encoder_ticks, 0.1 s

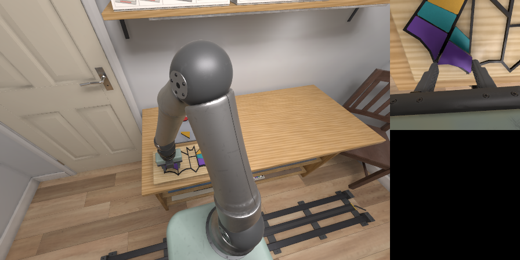R joints -20 24 10 136 -11 21 40, 347 168 53, 0 0 -100, -2 -100 0, 59. Torso joints 479. Base. Head -14 50. Camera 7 132 726, 62 -15 -77, -23 -97 0
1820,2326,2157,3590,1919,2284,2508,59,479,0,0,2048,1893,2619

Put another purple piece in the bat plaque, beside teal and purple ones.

1809,2330,2156,3596,1918,2274,2518,49,479,0,0,2048,1893,2619
